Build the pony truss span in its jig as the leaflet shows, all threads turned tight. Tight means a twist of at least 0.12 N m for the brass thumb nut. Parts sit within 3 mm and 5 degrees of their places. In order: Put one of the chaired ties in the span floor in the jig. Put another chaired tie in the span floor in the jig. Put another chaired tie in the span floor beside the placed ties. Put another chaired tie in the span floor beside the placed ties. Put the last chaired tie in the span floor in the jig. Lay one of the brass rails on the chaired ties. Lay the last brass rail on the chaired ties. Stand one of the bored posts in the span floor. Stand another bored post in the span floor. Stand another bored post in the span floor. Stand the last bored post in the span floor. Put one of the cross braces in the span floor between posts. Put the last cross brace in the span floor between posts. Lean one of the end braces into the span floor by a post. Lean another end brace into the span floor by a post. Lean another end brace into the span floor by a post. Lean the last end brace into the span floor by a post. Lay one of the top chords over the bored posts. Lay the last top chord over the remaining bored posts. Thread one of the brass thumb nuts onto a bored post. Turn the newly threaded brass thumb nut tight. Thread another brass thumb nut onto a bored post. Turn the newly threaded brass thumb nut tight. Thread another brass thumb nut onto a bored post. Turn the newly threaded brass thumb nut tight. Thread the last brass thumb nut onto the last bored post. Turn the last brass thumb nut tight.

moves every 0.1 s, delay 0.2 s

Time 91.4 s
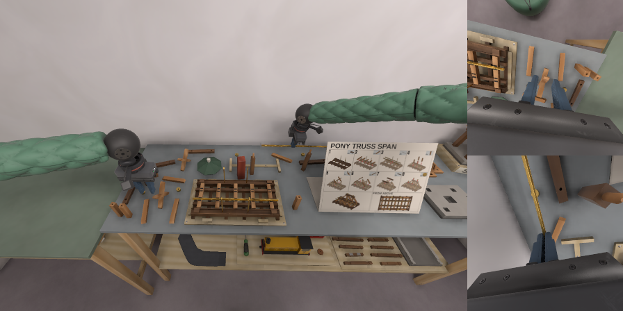C543 R573654428501598520498520402003e647542332 L421639346500600500400500502028e314563283 E501543

R467471462497499500500
R465472461497499500500e492485504
R463474460497500500500e488485507
R462476461497500500500e486487509
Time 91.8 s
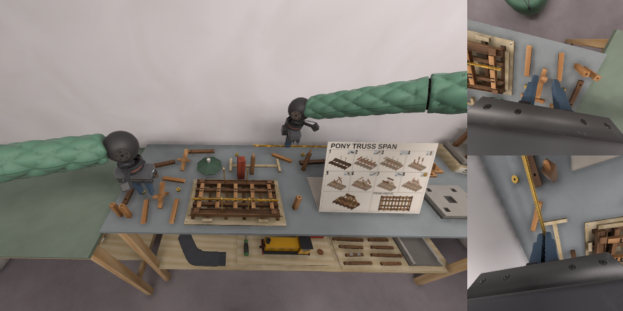C543 R559642413501599516498516401003e648534330 L421640346500600500400500502028e314563282 E501543

R461480462497500500500e484490511
R460481462496500500500e481490513
R460485462496500501500e479492514
R458486461497500501500
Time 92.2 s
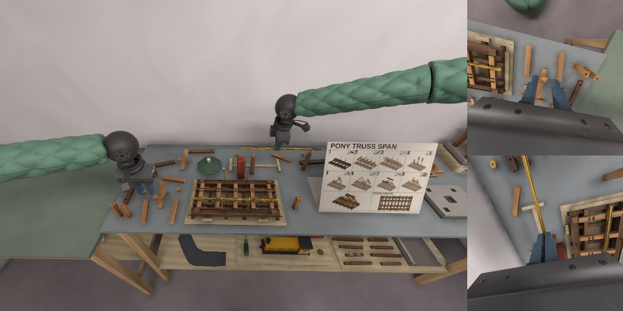C543 R543633397501599512498512401003e643528332 L421640346500600500400500502028e314563282 E501543

R458490462497500500500 L501498499
R457494462496499500500e471498520
R456500463496499500500e465501523
R455505465497500500500e463504524
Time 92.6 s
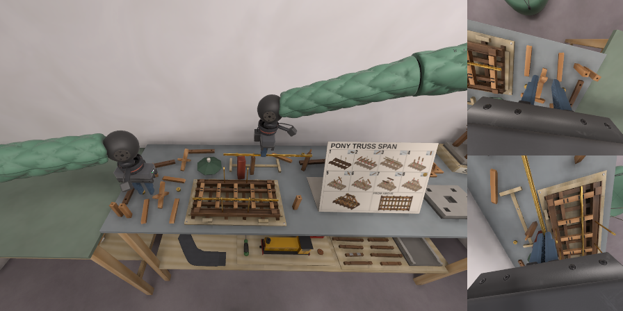C543 R524629381501600507498507400003e634524338 L421640346500600500400500502028e314563282 E501543

R457514468497500501500e463511524
R459523472497500501500e460518525
R465535479497500501500e462526524
R471543488498500500500e463533523
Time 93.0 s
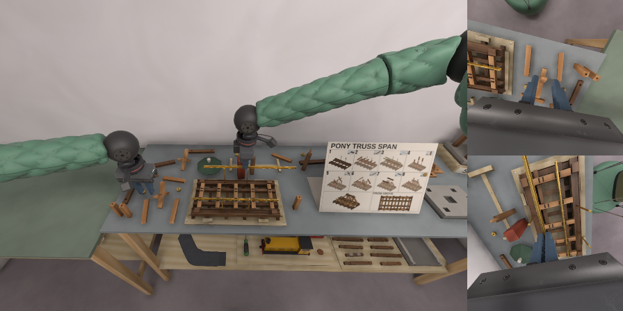C543 R506635368501600503498503400003e619527347 L421640346500600500400500502028e315563282 E501543

R481548498498500500500e469537519
R489547505e478535514
R497537508e487529508
R500526508e489521506
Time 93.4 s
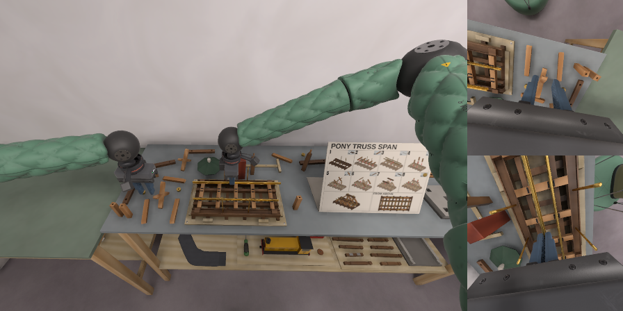C543 R497655367501600500498500400003e608539355 L422640346500600500400500502028e315563282 E501543

R501515505
R501509501
R501506498
R501502499
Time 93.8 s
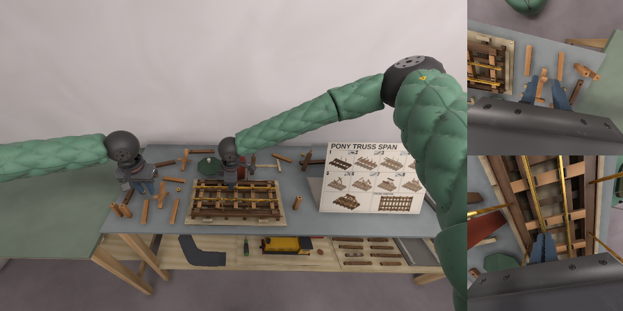C543 R497664369501600500498500400003e605545356 L422640346500600500400500502028e315563282 E501543

hold
R501500499
hold
hold
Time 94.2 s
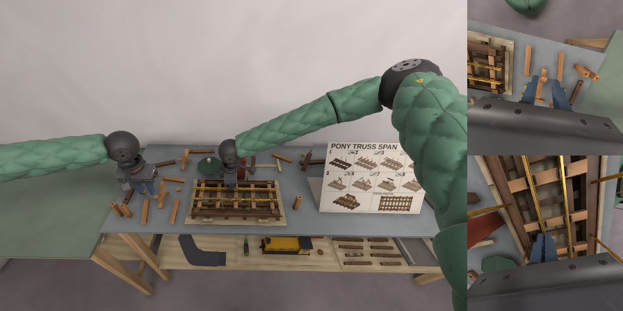C543 R497665369501600500498500400003e605546356 L422640346500600500400500502028e315563282 E501543

R501498499
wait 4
R502498499
hold
hold
hold
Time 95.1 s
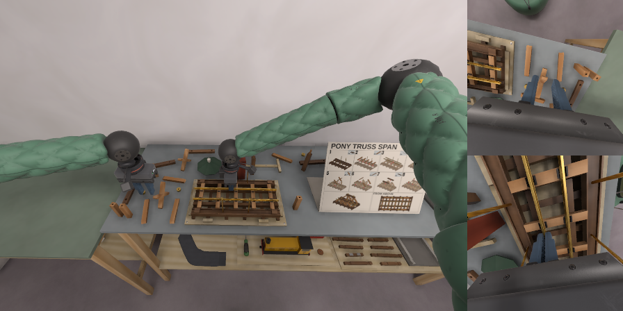C543 R497665369501600500498500400003e605546356 L422640346500600500400500502028e315563282 E501543

R502500499
R503501499
R503501499
R502501500
R501501498
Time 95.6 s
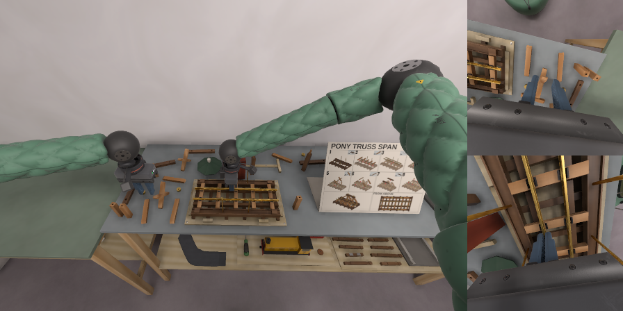C543 R497666369501600500498500400003e606546356 L422640346500600500400500502028e315563282 E501543

R501500497
R501499497500499500500
R501499499
R501499500500500500500
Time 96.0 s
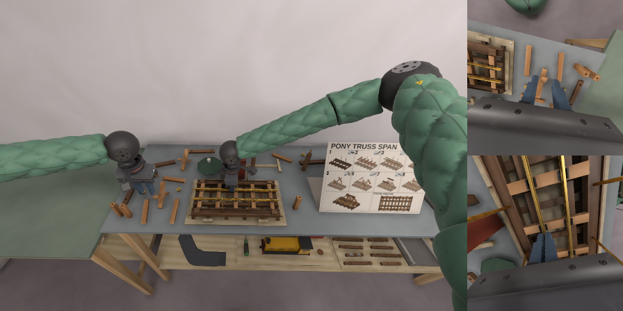C543 R497667369500600500499500400003e606547356 L422640346500600500400500502028e315563282 E501543

R501500500500502500500
R501501499500501500500
R501501499
R501501499
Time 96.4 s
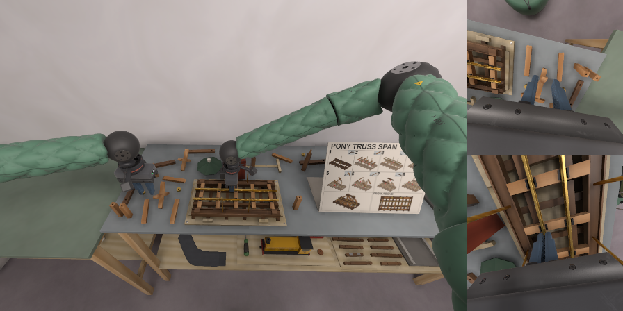C543 R497667369500600500498500400003e606548356 L422640346500600500400500502028e315563282 E501543

hold
hold
R501501499500500500516
hold
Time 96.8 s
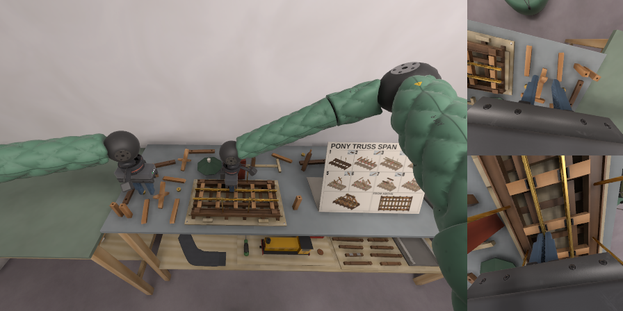C543 R497667369500600500498500400003e605548356 L422640346500600500400500502028e315563283 E501543

R501500499
hold
R501494499
R501488498
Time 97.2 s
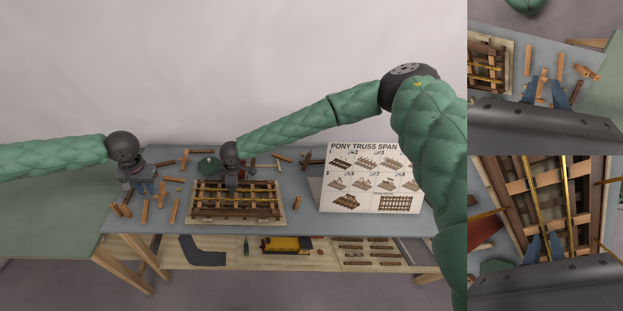C543 R497668369501600500498500400019e605548356 L422640346500600500400500502028e315563282 E501543

R507478497501500500517
R518468495e517480492
R531463492e529476486
R543466490e539479480
